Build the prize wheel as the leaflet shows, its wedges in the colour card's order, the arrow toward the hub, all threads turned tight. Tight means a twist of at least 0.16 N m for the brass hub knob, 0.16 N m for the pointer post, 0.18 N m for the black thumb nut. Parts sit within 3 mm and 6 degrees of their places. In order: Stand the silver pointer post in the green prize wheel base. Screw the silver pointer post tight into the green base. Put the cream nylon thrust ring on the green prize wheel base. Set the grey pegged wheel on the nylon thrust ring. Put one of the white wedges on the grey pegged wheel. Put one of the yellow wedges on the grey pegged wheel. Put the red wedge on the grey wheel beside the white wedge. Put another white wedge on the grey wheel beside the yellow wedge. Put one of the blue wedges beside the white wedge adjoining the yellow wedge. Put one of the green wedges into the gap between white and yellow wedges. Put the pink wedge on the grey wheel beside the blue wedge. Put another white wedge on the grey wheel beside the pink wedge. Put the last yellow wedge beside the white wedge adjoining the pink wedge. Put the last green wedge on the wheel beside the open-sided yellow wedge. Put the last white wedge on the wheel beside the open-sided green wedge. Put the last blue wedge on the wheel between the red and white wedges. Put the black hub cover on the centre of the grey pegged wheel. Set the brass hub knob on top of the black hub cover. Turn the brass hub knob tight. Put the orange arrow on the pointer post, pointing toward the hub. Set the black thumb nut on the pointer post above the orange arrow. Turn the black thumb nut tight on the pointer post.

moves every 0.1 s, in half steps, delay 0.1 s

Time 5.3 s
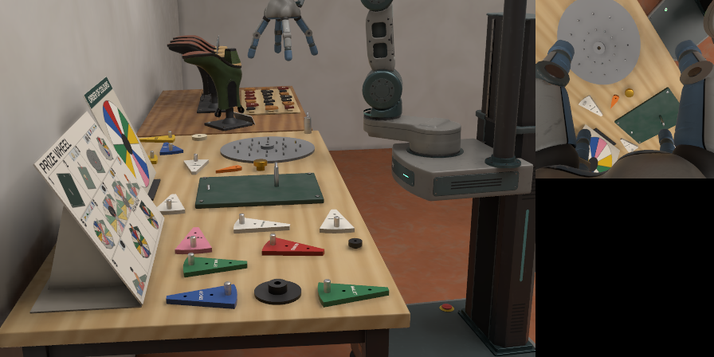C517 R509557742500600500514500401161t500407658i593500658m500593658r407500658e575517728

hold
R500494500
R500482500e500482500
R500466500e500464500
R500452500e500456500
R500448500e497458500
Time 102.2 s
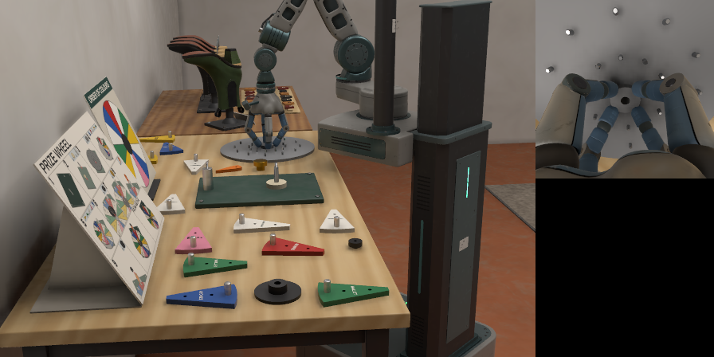C517 R495629762500600500490500599027t500478655i523500656m500523656r477500656e533503764

R496428487t500512495i480500490m500480490r520500489
R491422473500498500500t500512494i479500489m500479489r522500488
R484428454t500513493i478500488m500478488
R481442439t500514493i477500487m500477487r524500487
R477456426500498500500t500515492i476500486m500476486r525500485
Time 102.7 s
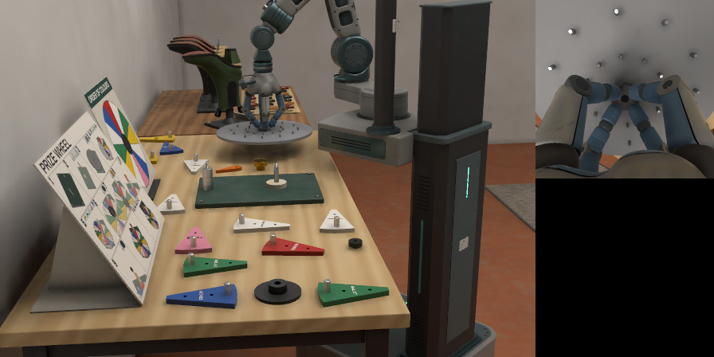C517 R493612755499600500489500599023t500480655i521500655m500521655r480500655e545498763

R474472420
R474484417i475500485m500475485r526500484
R474490414499498499500
R479494413
R481496413500498500500
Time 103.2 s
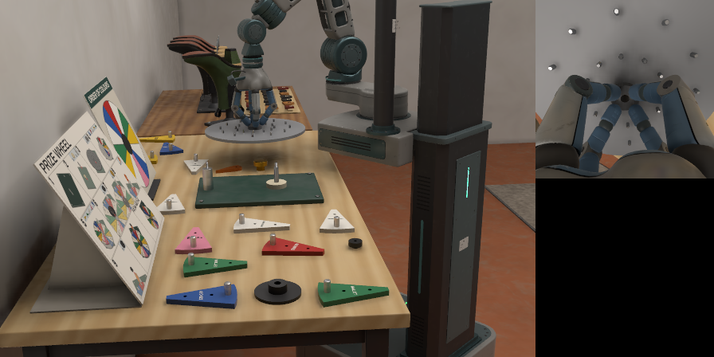C517 R486606734500600500488500599023t500480655i521500655m500521655r480500655e541498755

R487498413
R494496412499498501500
R503496412
R507494411500498500500
R511496413500498500500
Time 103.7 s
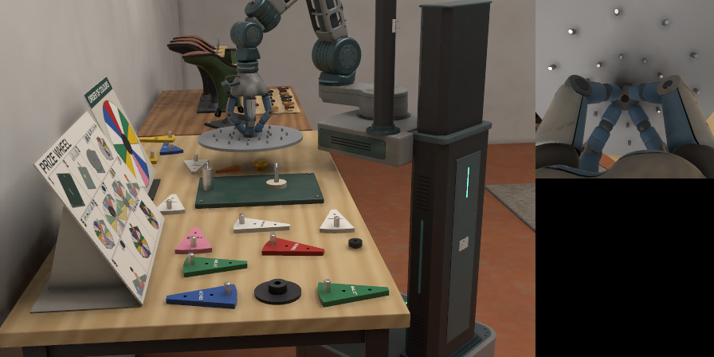C517 R484606710500600500486500599023t500480655i521500655m500521655r480500655e533499744

R515496414
R522496416499498501500
R527496414
R529496417500498500500
R532496417
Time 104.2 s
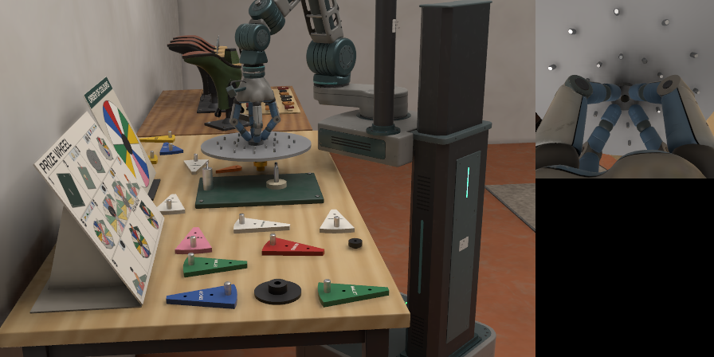C517 R489606687500600500485500599023t500480655i521500655m500521655r480500655e529500732

R535494418500498500500e498512460
R536496422e500512462
R536496428497498500500e498508458
R530496436
R524496450500498500500
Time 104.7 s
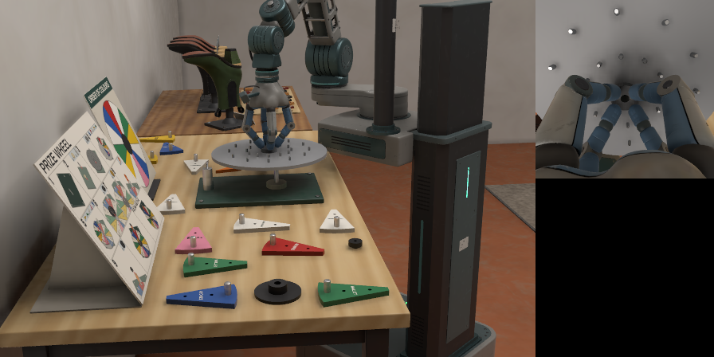C517 R498606666500600500484500599023t500480655i521500655m500521655r480500655e528502720

R517494468500498500500
R511494479
R505496490
R503498497
hold
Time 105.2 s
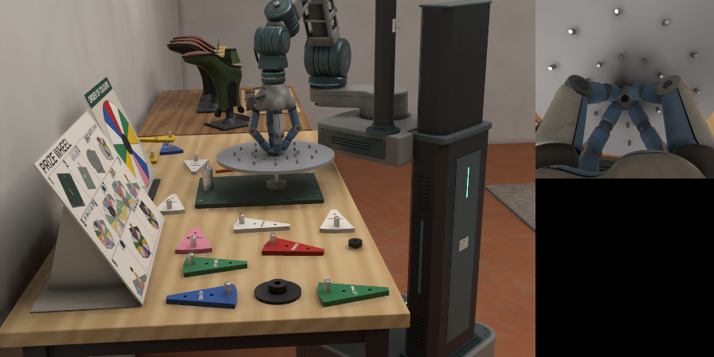C517 R501606659500600500483500598023t500480655i521500655m500521655r480500655e528503715

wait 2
R500498503500498500500
R501504501500492500500
R501508501500492500500
R500508500
R500506500500498500500
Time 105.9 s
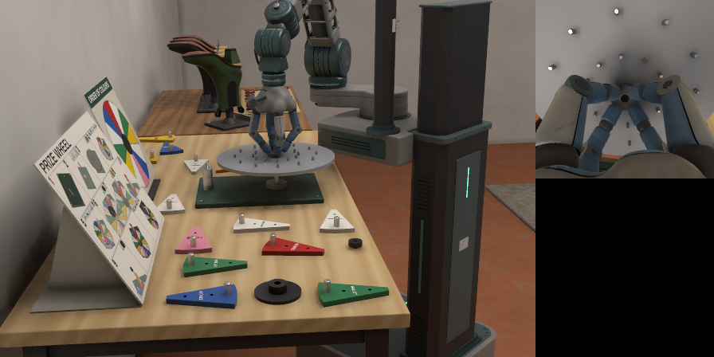C517 R501607659500600500479500598023t500480655i521500655m500521655r480500655e528503714

R500506500
R501508501
R501508501
R501506501
R500506500
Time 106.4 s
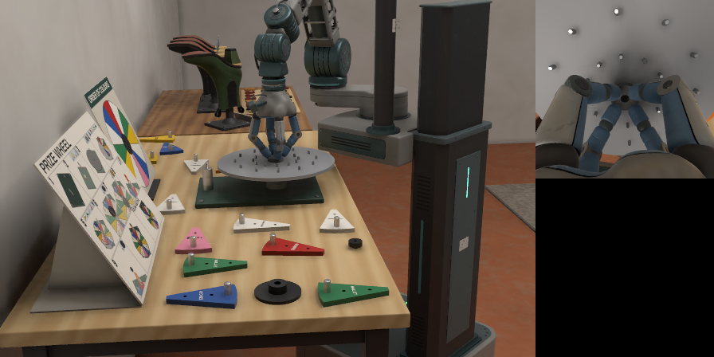C517 R501610660500600500478500598023t500480655i521500655m500521655r480500655e527504713

R500508500
R500508500
R500506500
R501508501
R501508501
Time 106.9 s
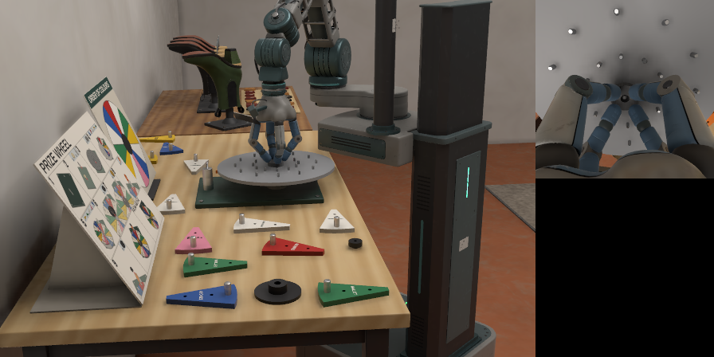C517 R501613659500600500478500598023t500480655i521500655m500521655r480500655e527505711

R500508500
R500506500
R500506500
R501508501
R501508501
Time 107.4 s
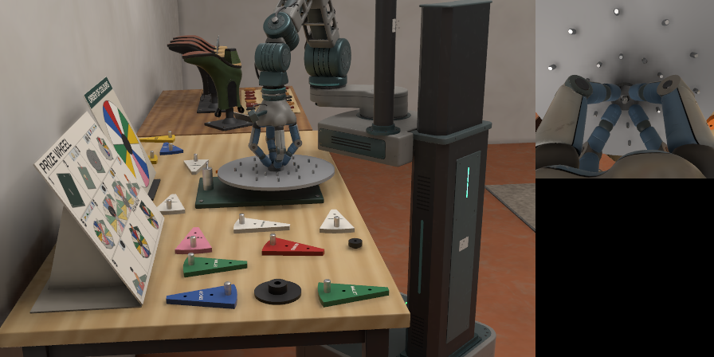C517 R501616659500600500478500598023t500480655i521500655m500521655r480500655e526506710

R500508500
R500506500
R500506500
R500508500
R500508500
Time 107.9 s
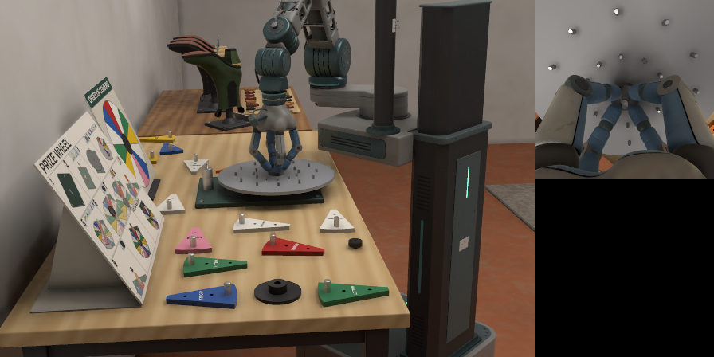C517 R501619659500600500478500598023t500480655i521500655m500521655r480500655e525507709

R500508500
R501506501
R501506501
R500506500
hold
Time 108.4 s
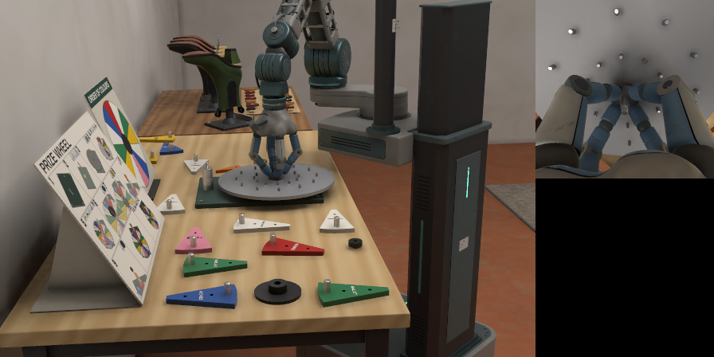C517 R501622660500600500478500598023t500480655i521500655m500521655r480500655e525508707

R500496500
hold
hold
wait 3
R500500500
Rt500509495i483500490m500483490r517500490
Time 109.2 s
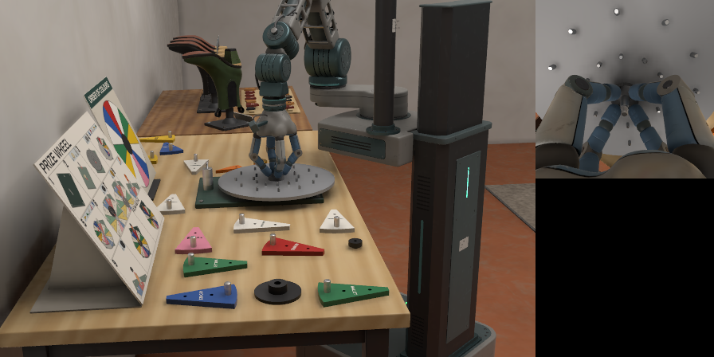C517 R501622659500600500478500598023t500480655i521500655m500521655r480500655e525508707

Rt500497500i499500498m500499498r501500498
Rt500488502i511500502m500511502r488500502
Rt500486503i514500503m500514503r486500503
hold
Rt500496501i506500501m500506501r494500501
hold
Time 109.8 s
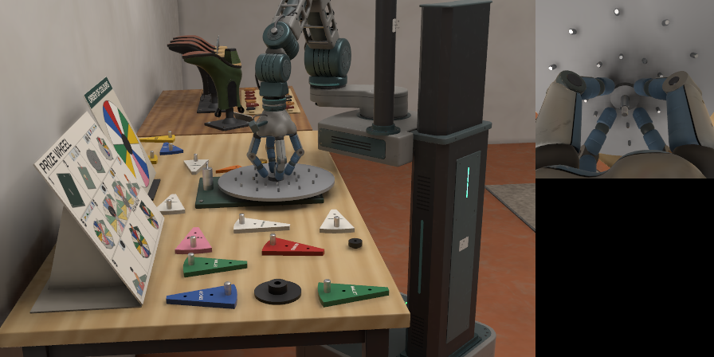C517 R501622659500600500478500598046t500467657i532500657m500532657r468500657e525508707

R501496501
R501482501
R500466500
R499450499500496500500
R499444493500490500500
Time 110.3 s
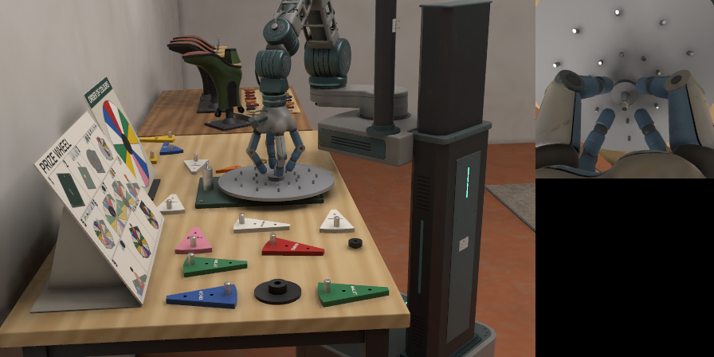C517 R501619660500600500478500598049t500466657i534500657m500534657r466500657e526506709

R492452474500472500500
R485464449500452500500
R475476421501432501500
R470484404501420501500
R465492393500412500500
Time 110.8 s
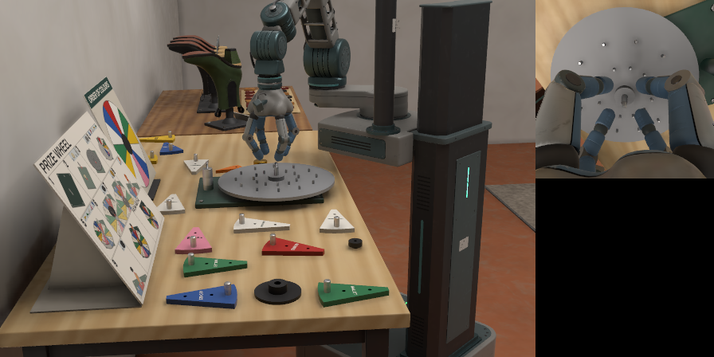C517 R498607649500600500447500585049t500466657i534500657m500534657r466500657e525506706

R464496389500408500500
R465500387500406500500
R465504387499406501500
R465512387499408501500
R465520393499410501500
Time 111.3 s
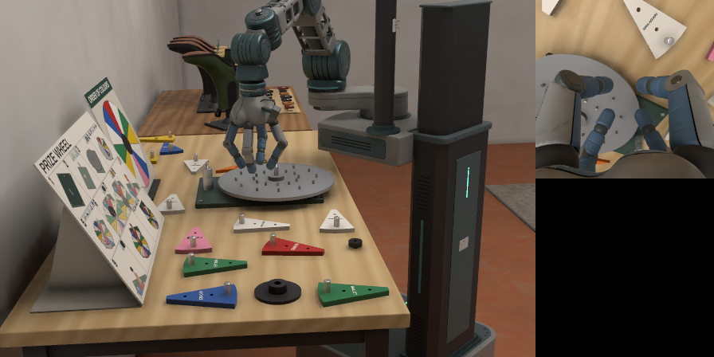C517 R488606620501600500401501517049t500466657i534500657m500534657r466500657e518518681

R472532409499418501500
R478542430497430503500
R486544456497446503500
R492538477499462501500
R496522493499480501500
